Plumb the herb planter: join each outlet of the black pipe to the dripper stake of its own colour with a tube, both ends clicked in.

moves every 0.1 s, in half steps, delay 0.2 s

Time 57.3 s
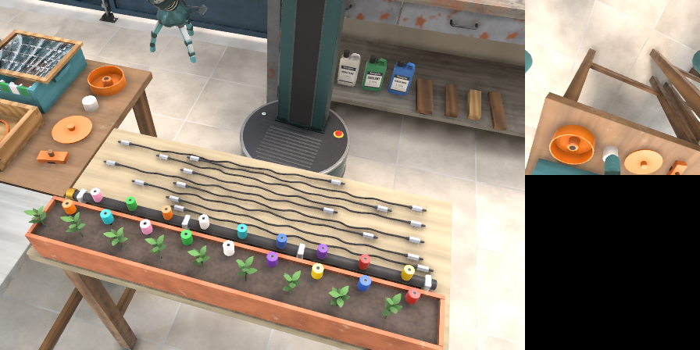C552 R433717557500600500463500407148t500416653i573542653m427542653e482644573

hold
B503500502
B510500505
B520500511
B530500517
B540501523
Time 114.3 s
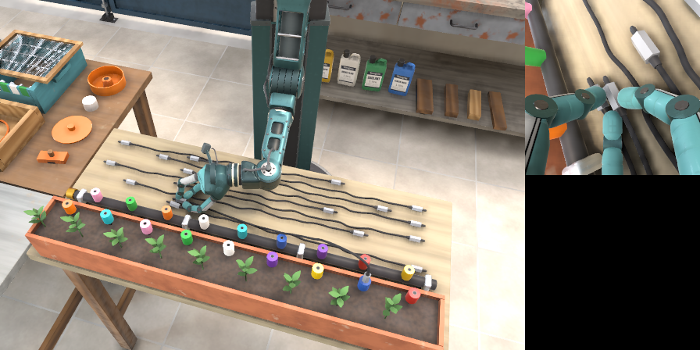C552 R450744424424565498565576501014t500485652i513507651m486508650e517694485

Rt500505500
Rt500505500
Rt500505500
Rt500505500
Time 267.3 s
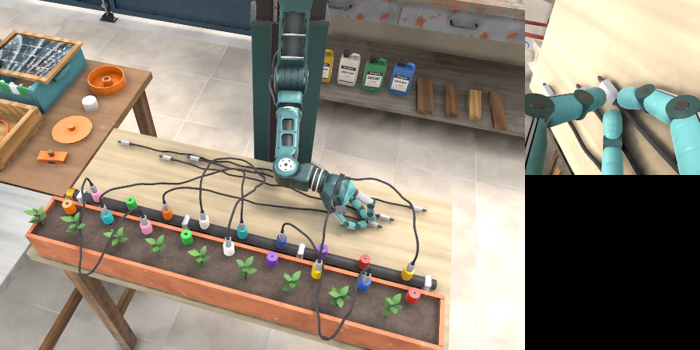C552 R568743408571565473439576523020t500481651i516509651m484509651e521695489

hold
hold
R506500501500516500500
R510502500500530500500
R513504501499536498500
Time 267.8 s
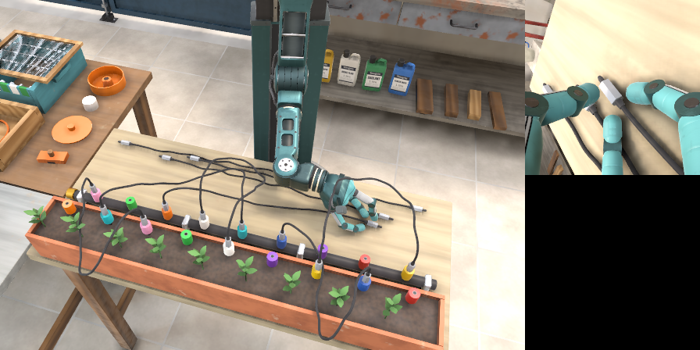C552 R568743408571565473439576523029t500477652i520512652m481511652e521695489

R512504499499536498500
R507504500500522500500
R504504499500508500500t500502500i499499500m501499500
Rt500503499i497498499m504498499
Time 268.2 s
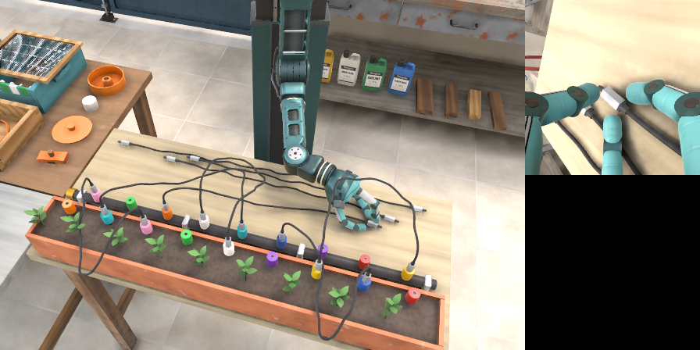C552 R570743407563565457446576537029t500477652i520512652m481511652e522696500

R502504499t500513495i484491493m516491492
R502506499t500525486i469482479m531482478
Rt500528483i467481473m533481472
R499502498t500518489i470483475m530483475
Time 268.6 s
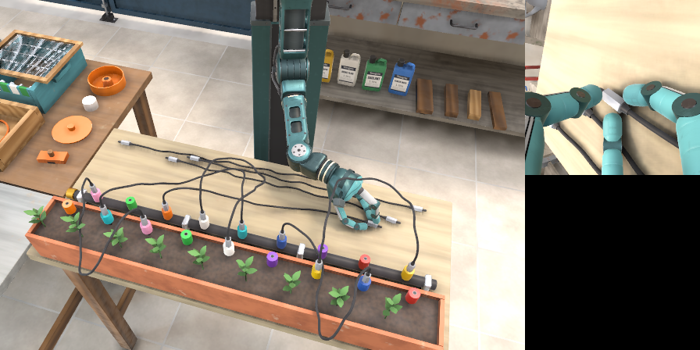C552 R571743407561565455448576539017t500483651i515508650m486508650e522697502

R499502498t500510495i469482474m531482474
Rt500510493i468482472m532481472
Rt500512492i467481470m534481470
Rt500513491i466480468m535480468
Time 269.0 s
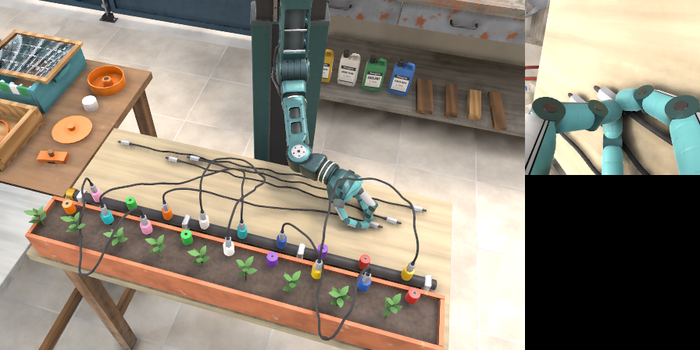C552 R571744407561565455448576539000t500500642i511506649m490506649e522697501

Rt500514490i465480467m535480466
Rt500515489i464479465m536479464
Ri463479463m537479463
R498500501t500516488m538478462
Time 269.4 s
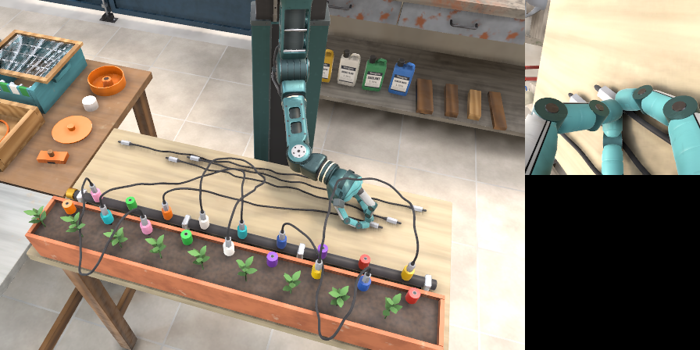C552 R571744407561565455448576539000t500501643i511506650m490506650e522697502

R487482507t500517487i462478461m538478461
R473466517498500501500t500518486i461478460m539477459
R452472547t500518485i461477458m540477457
R434486575502500499500t500519484i460477456m540477456
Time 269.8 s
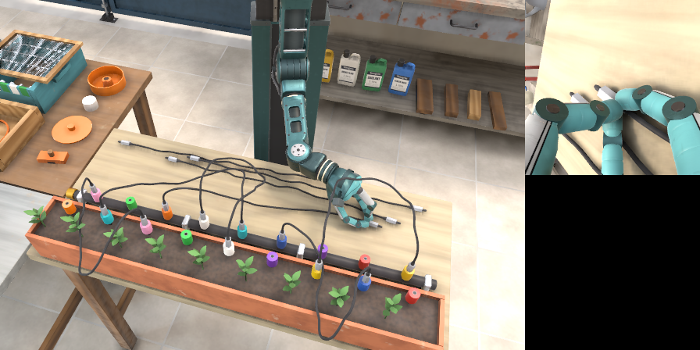C552 R570743408561565455448576539000t500501643i510506650m490506650e522697503

R425484584502498496500t500520484i459477455m541476455
R423470578502496496500t500520483i459476454m541476453
R413458558505498496500t500521482i458476452m542476452
R402450539506500498500t500522481i458476451m543475450
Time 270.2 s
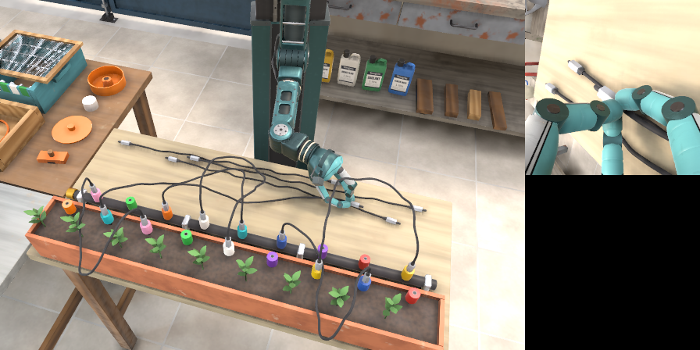C552 R557738422562565455448576539000t500501643i510506651m490506650e524696517

R388444527504502502500i458475450
R379440521501506509500t500522480i457475448m543475447
R375440519498510514500
R374442517496512518500
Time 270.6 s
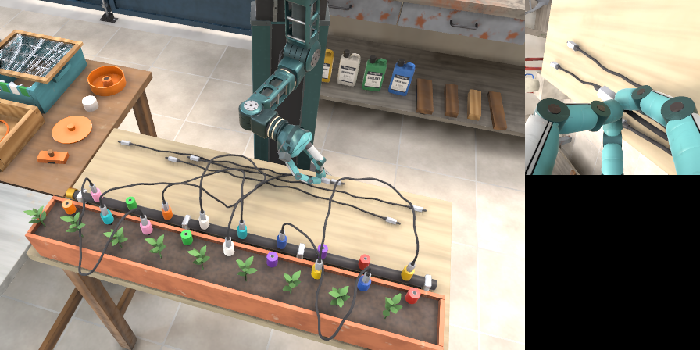C552 R536727432563565457449576541000t500502643i510506651m490506651e530696517

R372446514496512522500
R371450510496514525500
R369452506496516528500
R368456502495516531500
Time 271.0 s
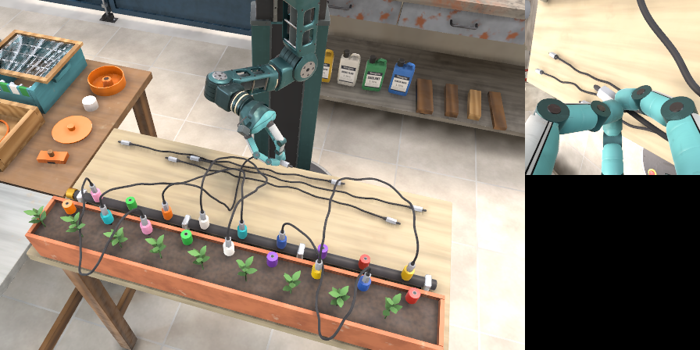C552 R509715436550571450444570543000t500502643i510506651m490506651e525697508

R368460495496516532500
R371464485497514537500
R369470476498512538500
R370474471501508539500
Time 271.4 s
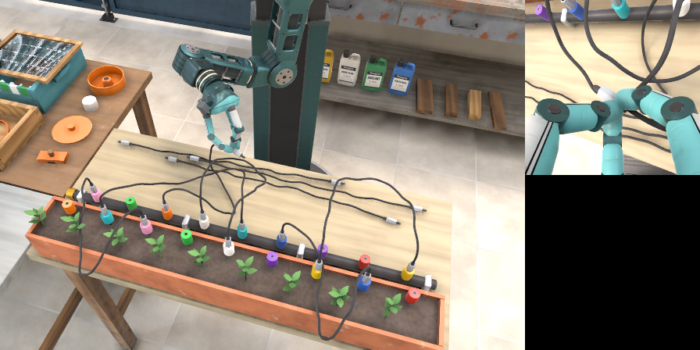C552 R480706437527578443435558549000t500502643i510506651m490506651e510696501

R371478462505504544500
R376482452508498546500
R377484443512494548500
R380484437515490551500
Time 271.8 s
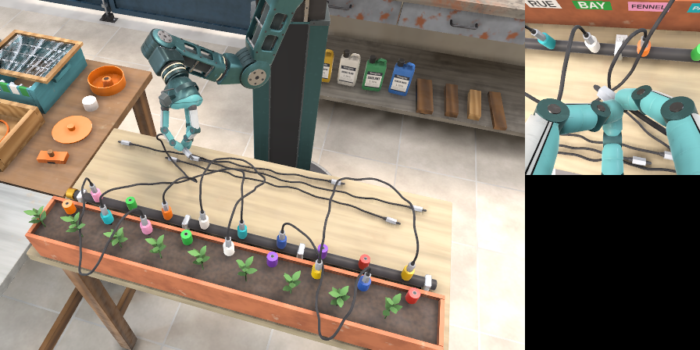C552 R451700432500582443424537553000t500502643i510506651m490506651e492690495

R383484434520486552500
R386486432524482554500
R392488433530478555500
R400492434534474557500
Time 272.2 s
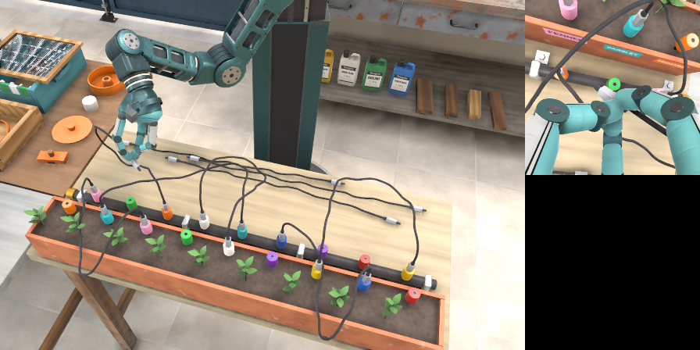C552 R423697420474584453413501549000t500502643i510506651m490506651e475679482

R415498441537470555500
R429506450536468550500
R445514461533470543500
R460522472529472536500
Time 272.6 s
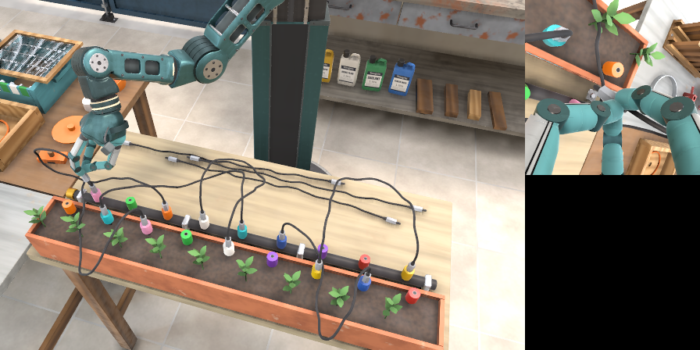C552 R400695407449579466414456527000t500502643i510506651m490506651e466663467

R478534484520480525500
R491542491511488512500
R499528496
R500510497501498502500
